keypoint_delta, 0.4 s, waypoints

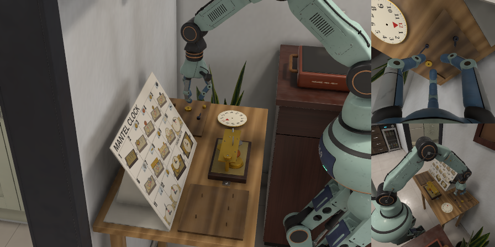R 30 908 1553, -1 100 -1, -100 -1 -2, 35, tips 0 -26 147, 22 13 147, -22 13 147. Base. Camera 1816, 0 55 83, 100 0 0

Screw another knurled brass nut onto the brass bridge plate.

R481536558499501526501500478t500500500i501500500m500500500
